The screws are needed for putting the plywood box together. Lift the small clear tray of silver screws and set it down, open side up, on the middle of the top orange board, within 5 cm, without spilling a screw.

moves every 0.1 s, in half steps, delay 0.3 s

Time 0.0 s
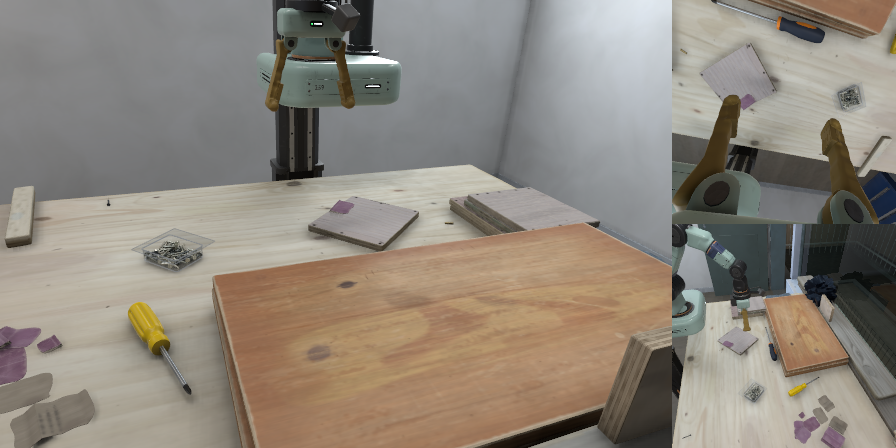C525 R492533421500600500406500466100e492447465

hold
R496504498498502500500
R488510494494506500500
R474520486488512502500
R460532480482518502500
R448542476476524502500
R442544476474526504500
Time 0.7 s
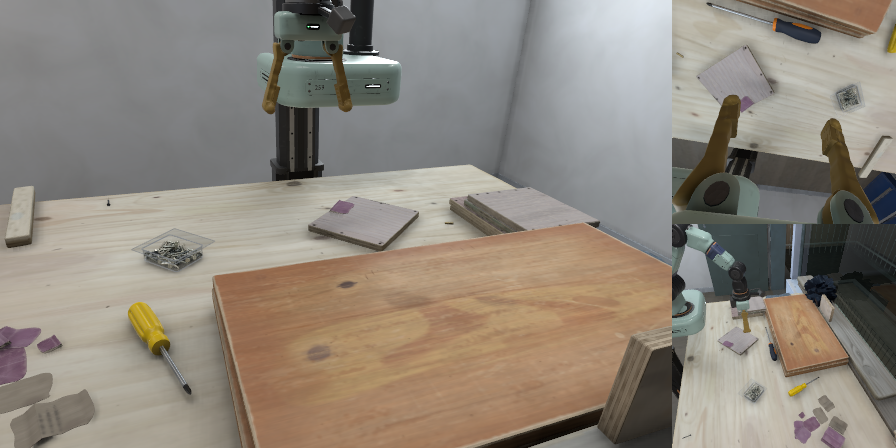C525 R490535420500600497405499469100e491447464

R438544480474526504500
R438544482474526504500
R436542484472528504500
R436542486472528504500
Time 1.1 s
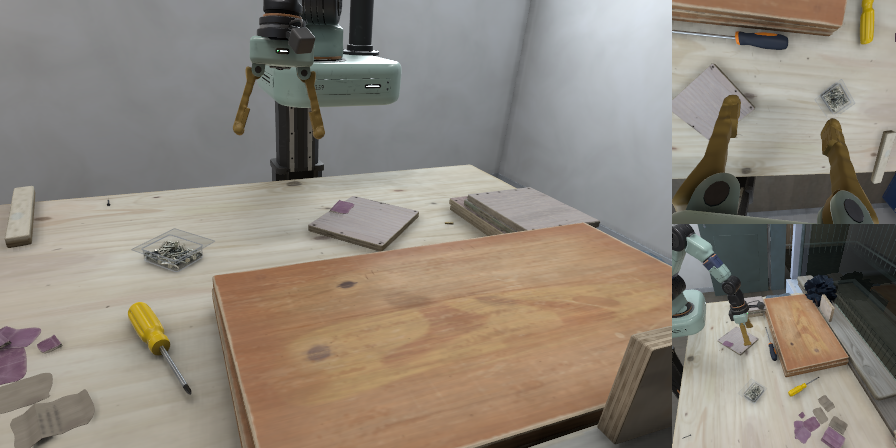C525 R479544415496598481401494487100e487449462

R434542490474526504500
R432540492472526504500
R434538496472526504500
R438538498472526504500
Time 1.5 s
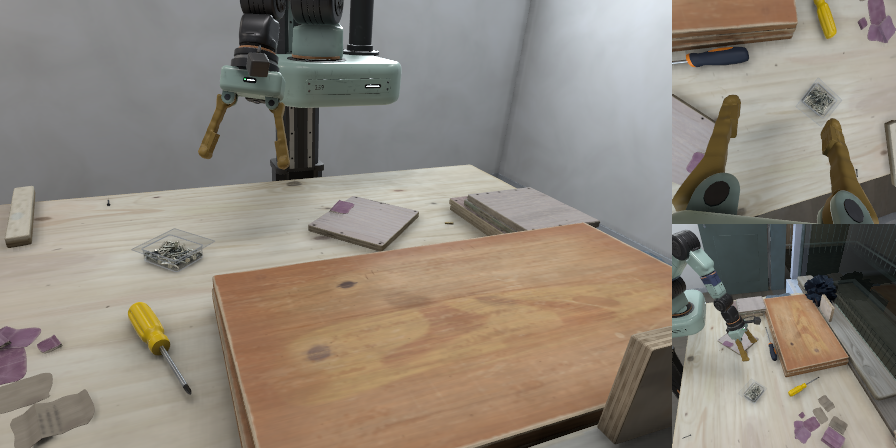C525 R467553412489592463401491509100e481453457

R444538500472526504500
R446538500470524504500
R452534500472522504500
R460528502476518504500
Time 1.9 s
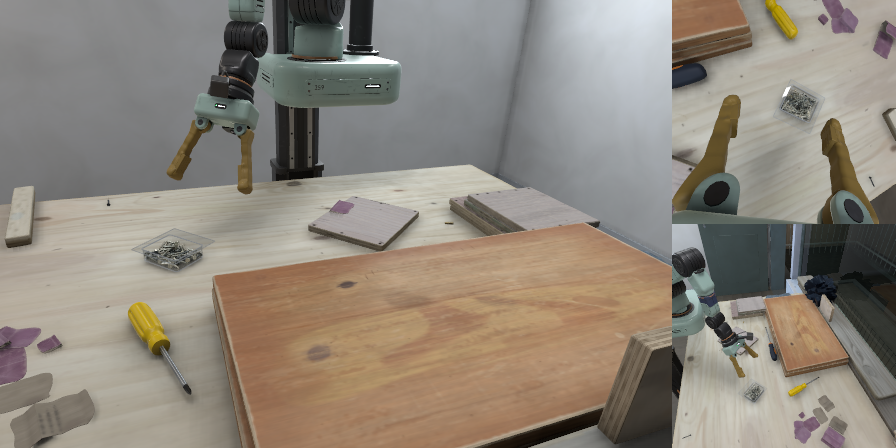C525 R453562411479583448404494529100e472462452

R472522502480514504500
R482514502486510502500
R492506502
hold
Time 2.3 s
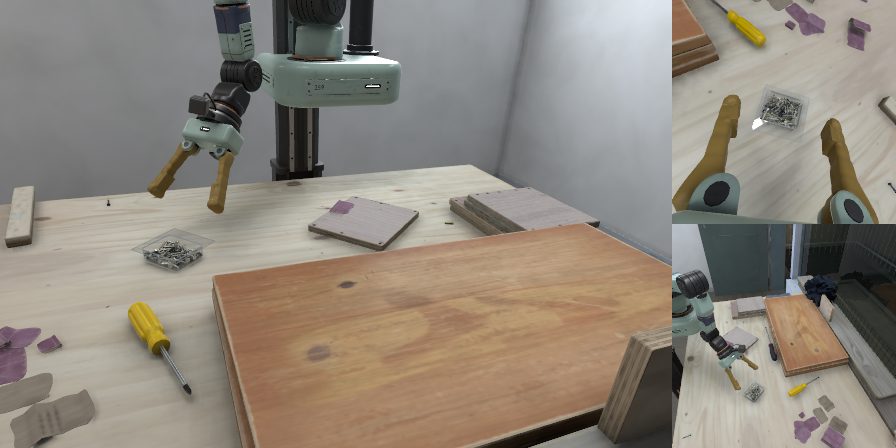C525 R443569411469571437410499543100e463474448

hold
R496510494
R492522486500502500500
R488536478
R486546474500504500500
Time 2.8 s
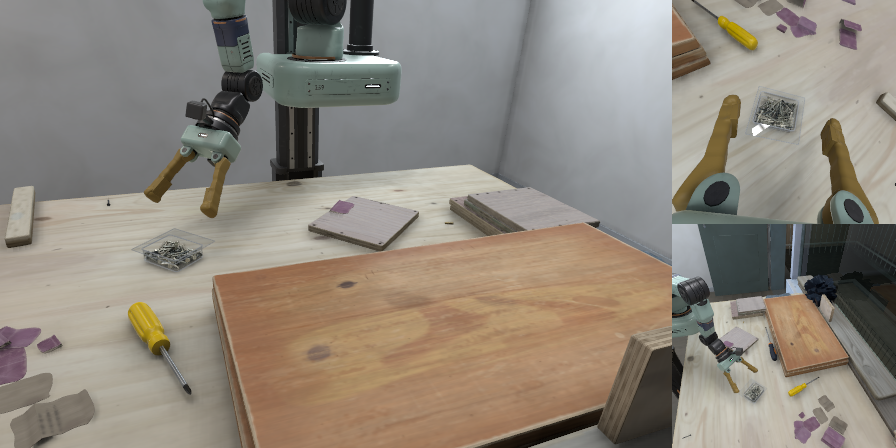C525 R442570411466568435411500546100e460479448

R488546476
R492538482
R494526488
R496516494
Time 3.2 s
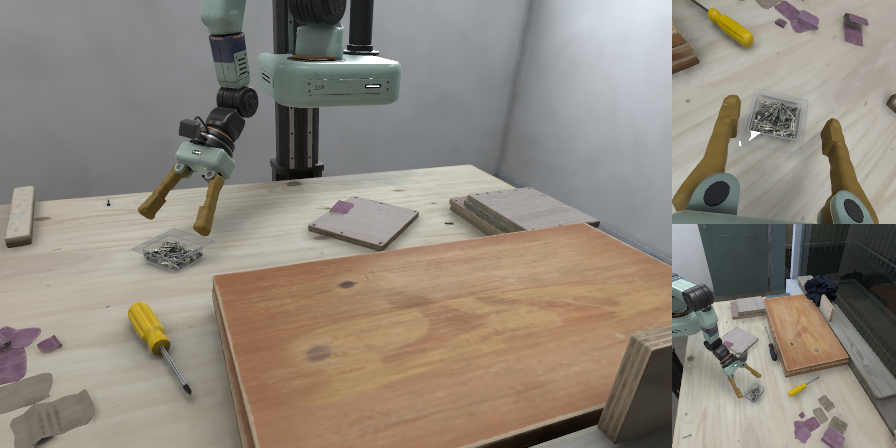C525 R439577407465568436412500548100e460486446

hold
R500502500
R500500500500500500483
hold
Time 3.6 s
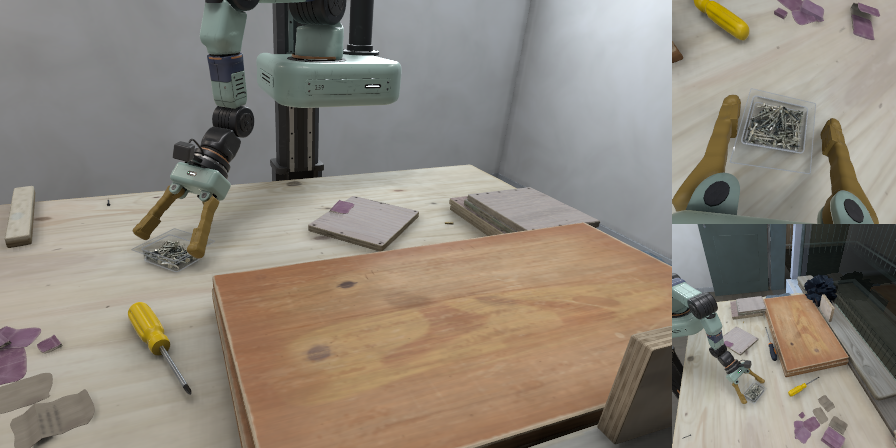C525 R438583404465568436412500548100e460492445

hold
hold
hold
hold
hold
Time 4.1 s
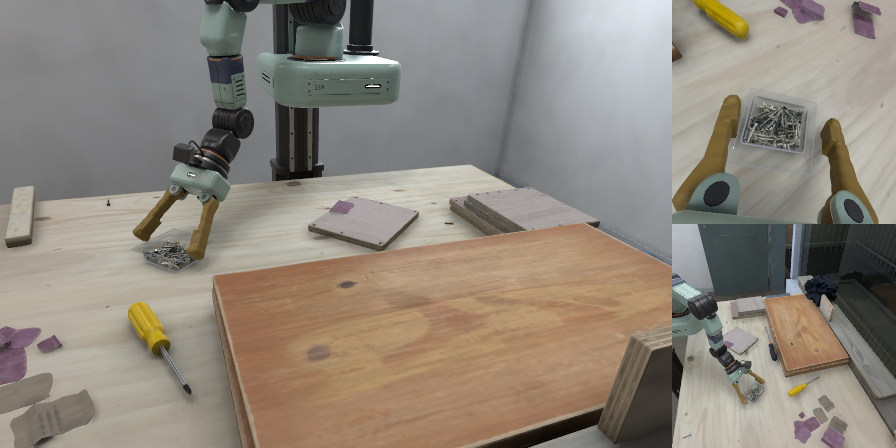C525 R438584404465568436412500548094e460493445

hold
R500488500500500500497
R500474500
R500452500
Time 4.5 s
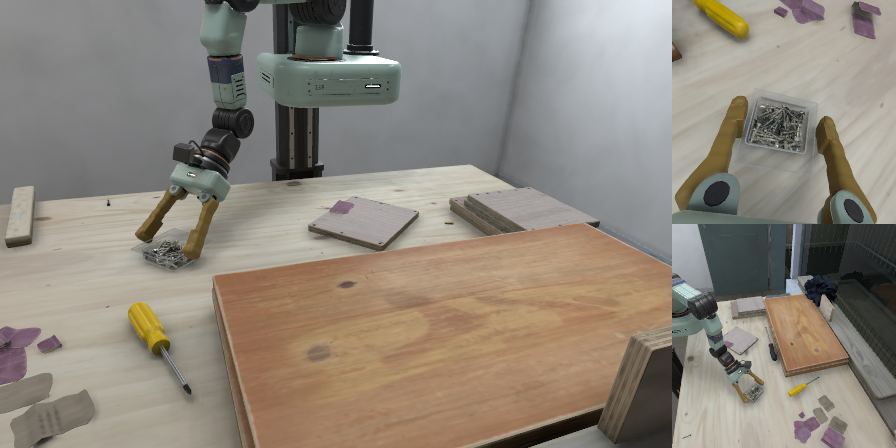C525 R438584404465568436412500548085e460493445

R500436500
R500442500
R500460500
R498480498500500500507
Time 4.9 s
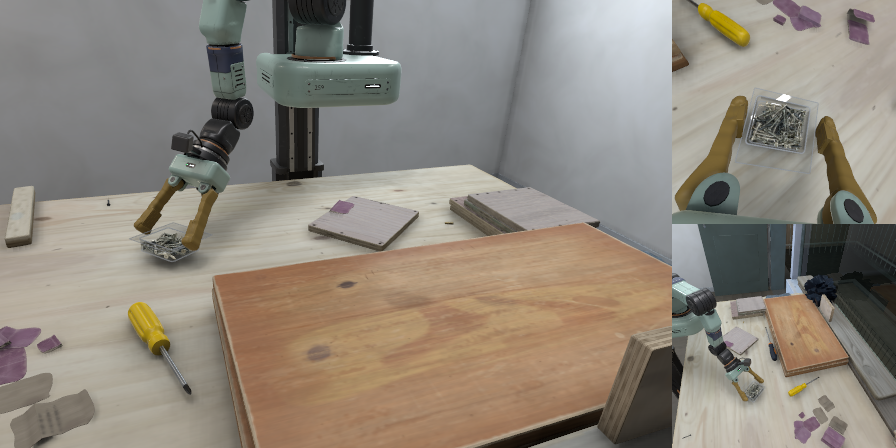C525 R438578404465568436412500548086e461487445

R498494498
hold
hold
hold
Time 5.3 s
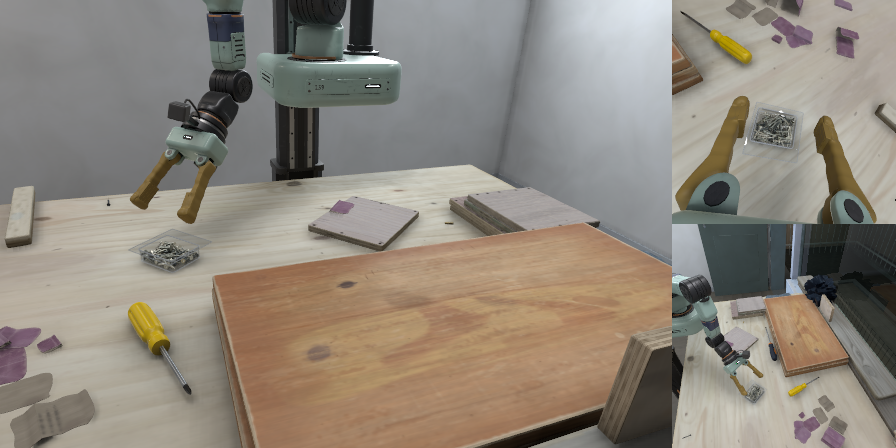C525 R438569404465569436412500548082e462478447

R500504500500500500517
R500510500
R500518500
R500524500
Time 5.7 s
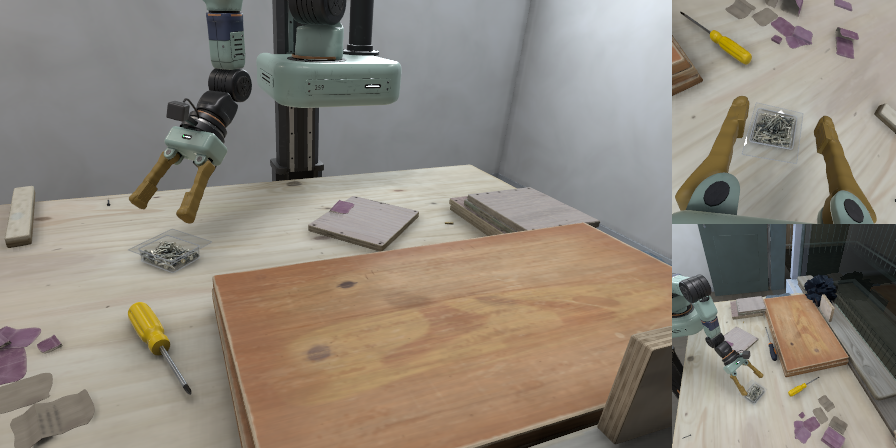C525 R438569404465568436412500548083e462478447

R500526498
R500528498
R500528498
R498528500
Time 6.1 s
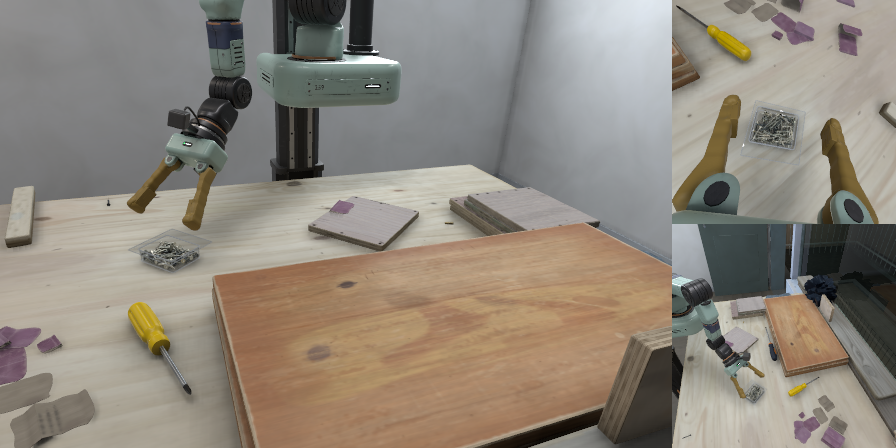C525 R438572404465568436412500548100e461481446

R498530500
R500528500
R500522500
R500514500
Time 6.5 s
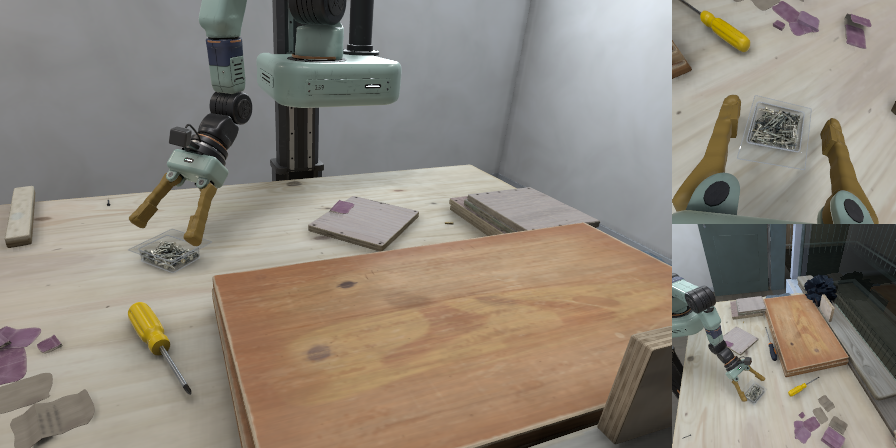C525 R438578403465568436412500548100e461487445

R500508500
hold
hold
R500498500500500502483
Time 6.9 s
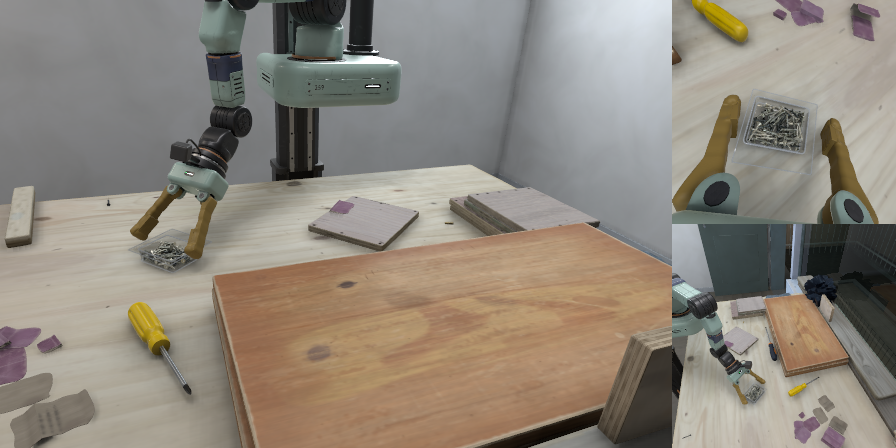C525 R437583403465568436412500548100e460492445

hold
hold
hold
hold
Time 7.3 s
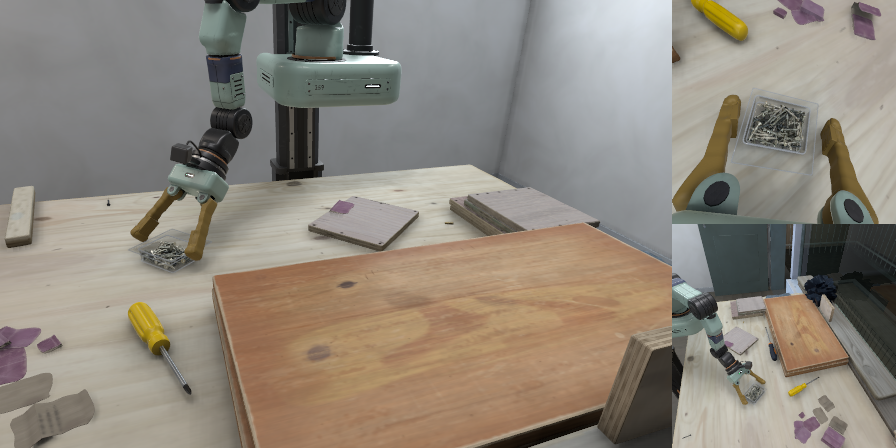C525 R437584403465568436412500548100e461493445

hold
hold
R500502500500500498497
hold
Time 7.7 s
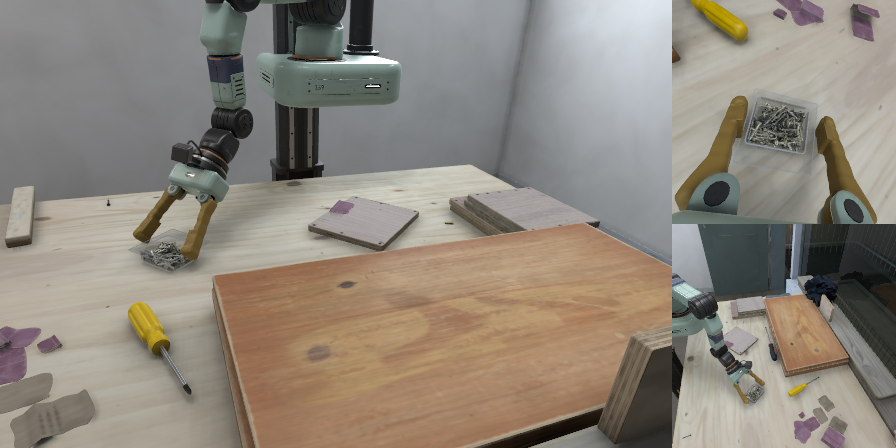C525 R437583403465568436412499548085e461492444

R500502500500500500500
hold
hold
hold
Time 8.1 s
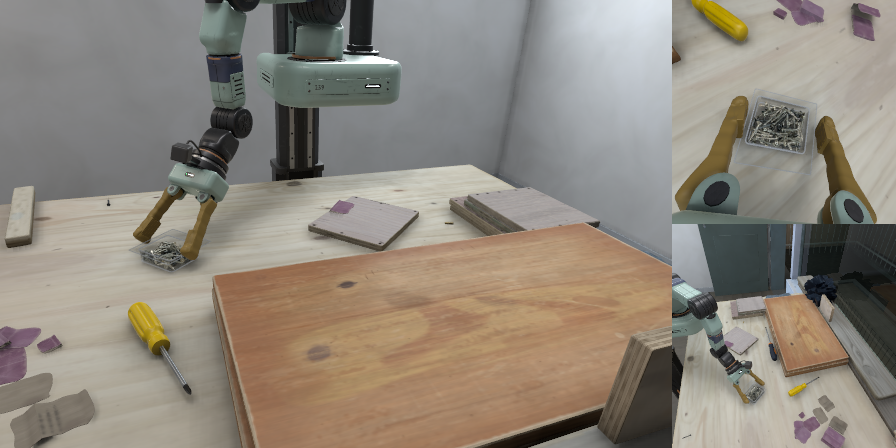C525 R437583403465568436412500548084e460492445

hold
R500490500
R500474500
R500452500
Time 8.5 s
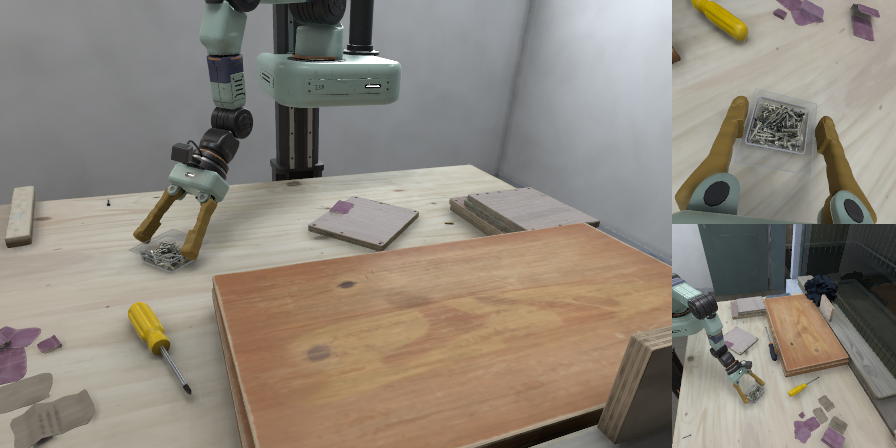C525 R437584403465568436412500548084e461493445

R500436500
R500440500
R500458498
R500478498
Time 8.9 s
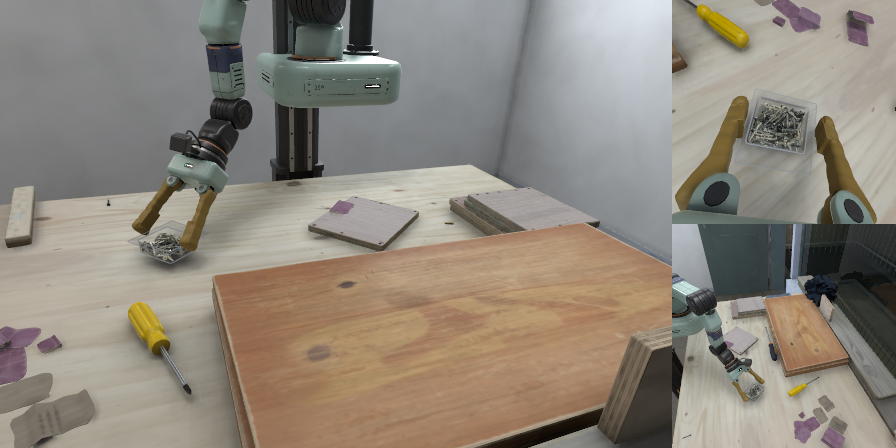C525 R438578403465568436412500548084e461487445

hold
hold
hold
R508494492500498500500
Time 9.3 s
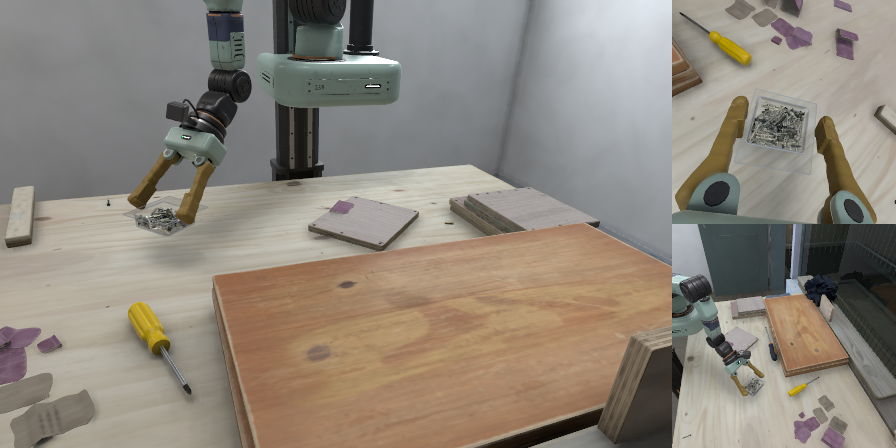C525 R438569403465568436412500548084e462478447

R518488478500496500500
R542482462500492500500
R564480450500486500500
R584478446498478500500
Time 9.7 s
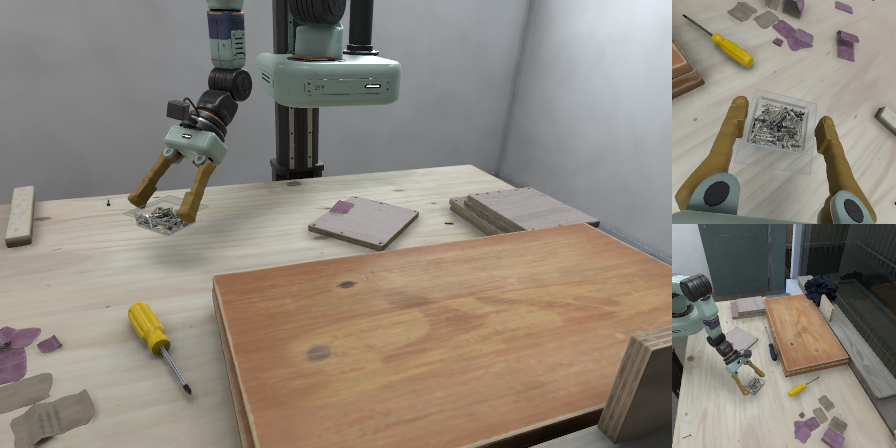C525 R439568402465568436412500547084e463477447

R598480450498472500500
R604482454500468500500
R608486458500468498500
R608488460498468498500
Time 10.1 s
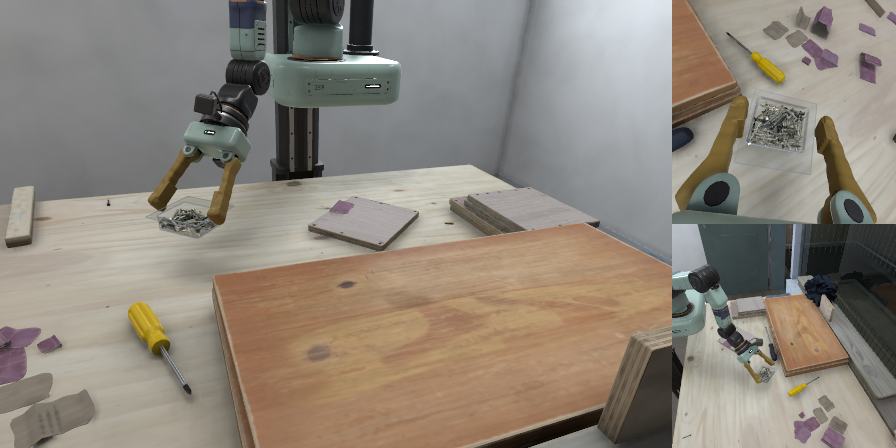C525 R453564392473568432407500536084e472474443

R610490462500468500500
R612492464500468500500
R612494466500470498500
R612496470500470498500
